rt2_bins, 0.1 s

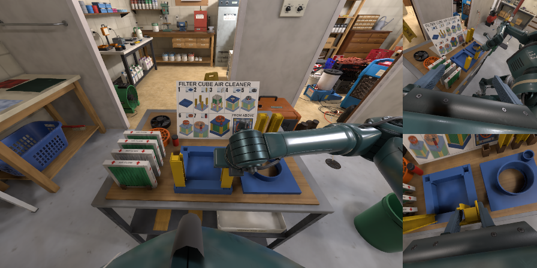R 392 -115 172, 50 -5 -87, -9 -100 1, 36. L 298 340 464, 33 -79 -52, -92 -40 1, 110. Base. Head -4 41. Camera 113 -6 548, 75 -5 -66, -7 -100 0

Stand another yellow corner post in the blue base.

0 128 128 128 128 128 128 147 128 128 128 128 128 128 0 128 128 128 128 128
